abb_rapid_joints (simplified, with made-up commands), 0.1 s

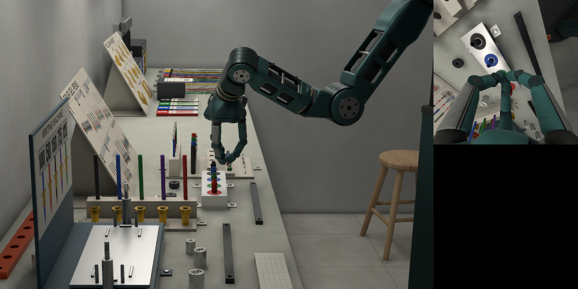R joints -79 29 91 -40 -103 -121, 238 437 99, 0 0 -100, -100 -7 0, 2, tips 0 -9 153, 9 5 152, -8 4 152. Torso joints 676. Base. Camera -1227 1226 564, 86 -45 -25, -46 -89 1
MoveAbsJ [-78.7,29.1,90.7,-39.8,-103.4,-121.1], v10, fine, tool0;
g_MoveTo 2.3;
Set_thumb [0.0,-9.2,152.7];
Set_index [8.9,5.1,151.8];
Set_middle [-7.7,4.4,152.5];
Set_torso [676.3];
Set_base [0.0,0.0,0.0];

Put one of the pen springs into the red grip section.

MoveAbsJ [-83.5,33.8,82.2,-40.5,-103.1,-114.9], v400, fine, tool0;
g_MoveTo 0.0;
Set_thumb [0.0,-6.2,151.4];
Set_index [4.5,2.5,150.0];
Set_middle [-3.5,2.3,150.5];
Set_base [0.2,0.0,0.0];
